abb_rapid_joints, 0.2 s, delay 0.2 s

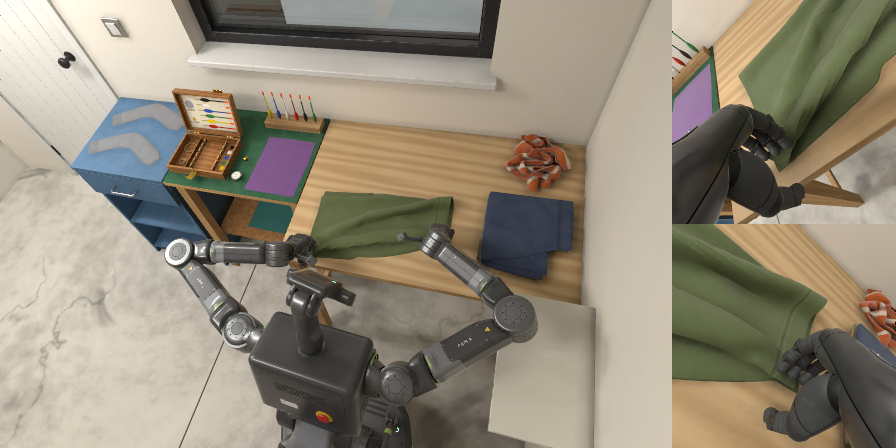R joints 128 49 -113 110 69 -61 65, 580 -200 32, 0 0 -100, 100 5 0, 42, tips 15 19 124, 21 75 125, 4 75 125, -13 76 122, -28 78 109. L joints 112 64 -88 142 62 -85 79, 430 200 32, 0 0 -100, -100 0 0, 42, tips 15 -19 124, 21 -75 125, 4 -75 125, -12 -76 122, -28 -78 109. Torso joints 127. Base. Camera -188 -349 1401, 47 30 -83, 34 -93 -15
T_ROB_R: MoveAbsJ [128.4,49.3,-113.2,110.1,69.1,-61.0,65.0], vmax, fine, tool0;
T_ROB_R: g_MoveTo 41.7;
T_ROB_R: Set_thumb [14.6,18.6,124.4];
T_ROB_R: Set_index [21.1,75.2,125.3];
T_ROB_R: Set_middle [3.7,75.3,125.1];
T_ROB_R: Set_ring [-12.5,75.7,121.8];
T_ROB_R: Set_little [-28.0,77.5,109.4];
T_ROB_L: MoveAbsJ [112.2,63.6,-88.2,142.1,62.3,-85.0,79.4], vmax, fine, tool0;
T_ROB_L: g_MoveTo 41.6;
T_ROB_L: Set_thumb [14.7,-18.7,124.4];
T_ROB_L: Set_index [21.3,-75.4,125.3];
T_ROB_L: Set_middle [3.6,-75.3,125.1];
T_ROB_L: Set_ring [-12.4,-75.7,121.5];
T_ROB_L: Set_little [-28.0,-77.6,109.4];
Set_torso [127.5];
Set_base [0.0,0.0,0.0];

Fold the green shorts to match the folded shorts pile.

T_ROB_R: MoveAbsJ [132.5,50.4,-110.1,111.1,74.6,-65.6,62.1], vmax, fine, tool0;
T_ROB_R: g_MoveTo 46.4;
T_ROB_R: Set_thumb [14.6,17.0,124.4];
T_ROB_R: Set_index [21.2,77.6,125.3];
T_ROB_R: Set_middle [3.7,77.7,125.1];
T_ROB_R: Set_ring [-12.5,78.1,121.8];
T_ROB_R: Set_little [-28.0,79.6,109.4];
T_ROB_L: MoveAbsJ [116.9,62.3,-83.7,138.6,70.6,-87.9,75.9], vmax, fine, tool0;
T_ROB_L: g_MoveTo 45.9;
T_ROB_L: Set_thumb [14.7,-16.4,124.4];
T_ROB_L: Set_index [21.3,-77.8,125.3];
T_ROB_L: Set_middle [3.6,-77.7,125.1];
T_ROB_L: Set_ring [-12.4,-78.1,121.5];
T_ROB_L: Set_little [-28.0,-79.7,109.4];
Set_base [0.2,0.0,0.0];
